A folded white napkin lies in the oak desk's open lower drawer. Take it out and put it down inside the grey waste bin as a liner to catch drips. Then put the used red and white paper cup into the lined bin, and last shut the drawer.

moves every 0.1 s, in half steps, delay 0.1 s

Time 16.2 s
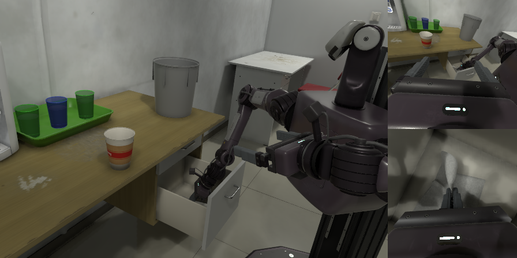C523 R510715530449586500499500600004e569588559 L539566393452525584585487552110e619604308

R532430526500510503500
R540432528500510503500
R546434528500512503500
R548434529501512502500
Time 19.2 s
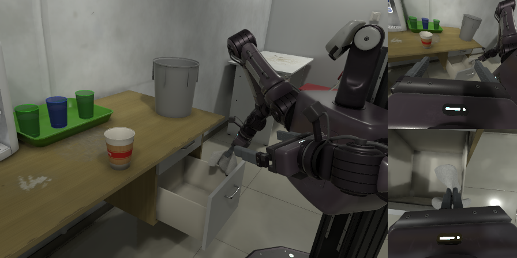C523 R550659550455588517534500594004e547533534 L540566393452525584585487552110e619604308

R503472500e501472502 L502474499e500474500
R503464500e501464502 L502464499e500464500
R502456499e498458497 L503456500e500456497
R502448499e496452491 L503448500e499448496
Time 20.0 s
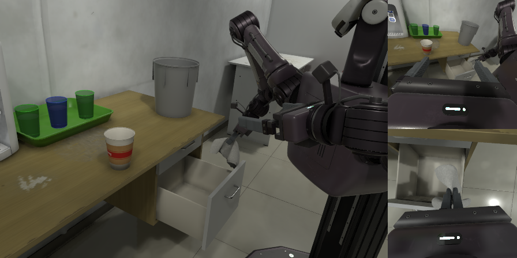C523 R550641549455588517534500594004e547515532 L540548392452525584585487552110e619586308

R500462500e501462502 L503462500e500462500
R501460502e500460500 L502460499e500462500
R503456500e499458498 L502458499e500458500
R502456499e499458498 L503458500e500456500
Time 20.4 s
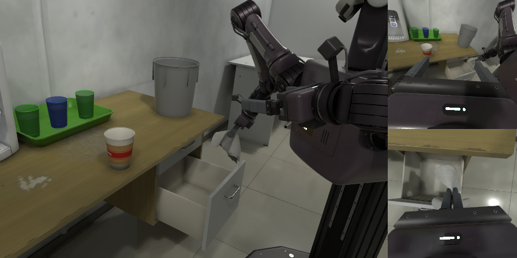C523 R550632550455588517534500594004e547506532 L540539392452525584585487552110e619577308

R502458499e500458500 L503458500e500458500
R503460500e501460502 L503458500e500458500
R503460500e501460502 L502460499e500460500
R500458500e499458498 L502458499e500458500
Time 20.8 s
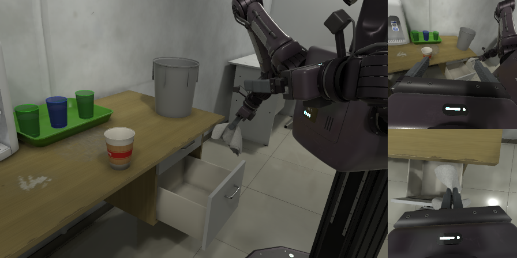C523 R550624550455588517534500594004e547499533 L540531393452525584585487552110e619570308

R500458500e499458498 L503458500e500458500
R503458500e500458500 L503458500e500458500
R503458500e500458500 L504458499e500460500
R502460499e501460502 L504460499e501462502
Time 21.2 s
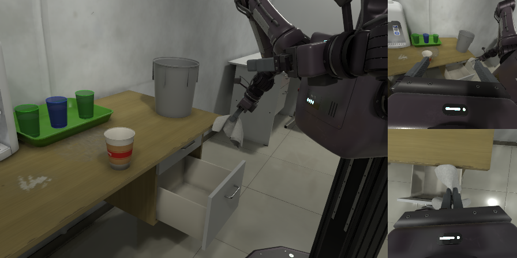C523 R550613550455588517534500594004e547487533 L540520392452525584585487552110e619558308

R502466499e503466508 L503468500e502466503
R503476500e503474510 L502476499e502474503
R503488500e501486504 L502486499
hold
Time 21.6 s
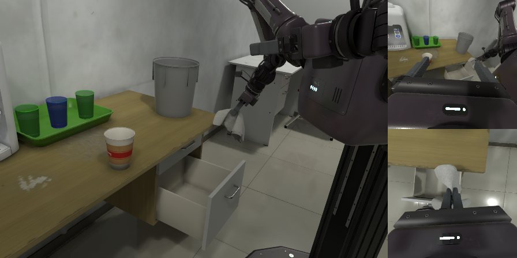C523 R550608550455588517534500594004e548482535 L540515392452525584585487552110e619553308

R500496500
hold
hold
hold
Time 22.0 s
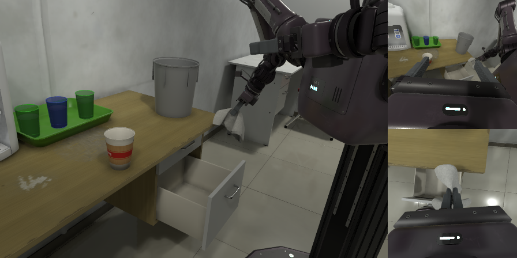C523 R550608550455588517534500594004e548482534 L539515392452525584585487552110e619553308

hold
hold
hold
R506492505500504500500
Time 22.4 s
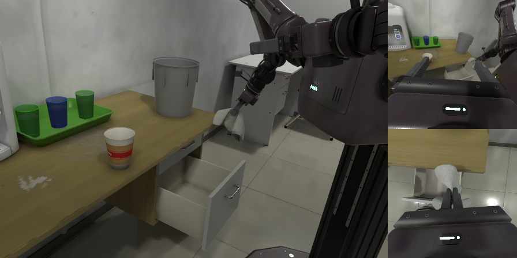C523 R550608550455588517534500594004e548482534 L540515392452525584585487552110e619553308

R509482513500508500500
R513468525500514500500
R517454537499520498500
R519436550499526498500
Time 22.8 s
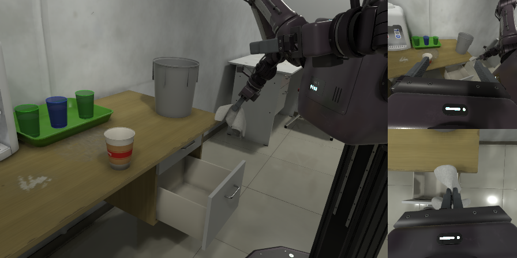C523 R552603554456588520542500591004e547479531 L540515392452525584585487552110e619553308

R515418558499528498500
R509408556499528498500
R499404553500528500500
R489402545500524500500e495468412
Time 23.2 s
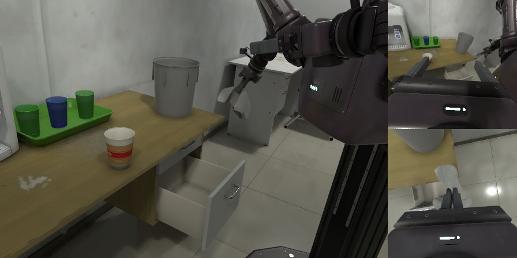C523 R554582568463588529562500578004e543469510 L540515392452525584585487552110e619553308

R481402541500520500500e499472414
R470402537503516500500
R460404530501512502500
R452408523501508502500
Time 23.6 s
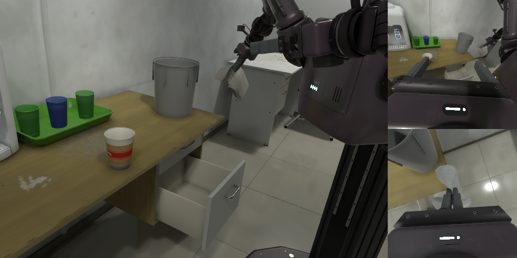C523 R547560575467588534571500570004e543464493 L540515392452525584585487552110e619553308

R444410519501504502500
R435416516501500502500
R428422513501498502500e515490469
R421428511502494503500
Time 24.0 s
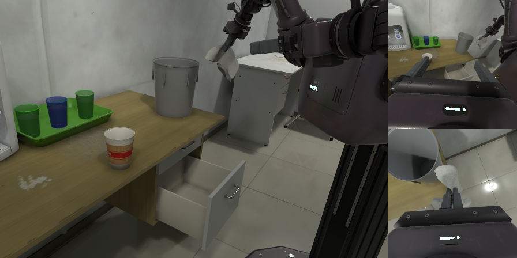C523 R535544578467588535572500569004e544463484 L540515392452525584585487552110e619553308

R414436508502490503500
R408448506502488503500
R402458505502484503500
R398474506502482503500
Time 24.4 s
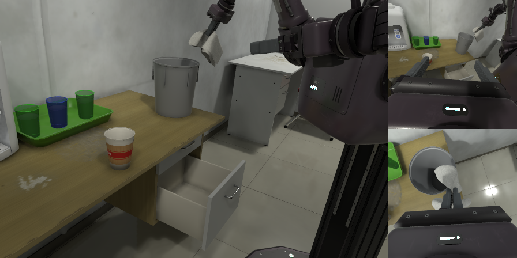C523 R511529580463587533565499576004e546462483 L540515392452525584585487552110e619553308

R397490509501480504500
R398508510500476503500
R407520511501476502500e484516549
R433524510501482502500
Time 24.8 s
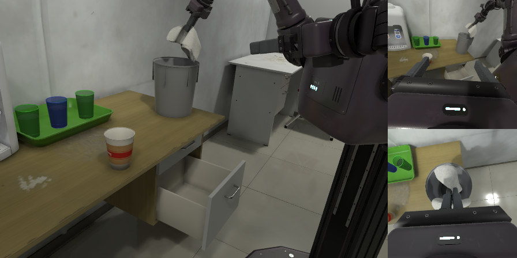C523 R491530582457586527553500585004e543464490 L540515392452525584585487552110e619553308

R458520506501488502500
R480514503501492502500
R494506502
R496502501 L504500499
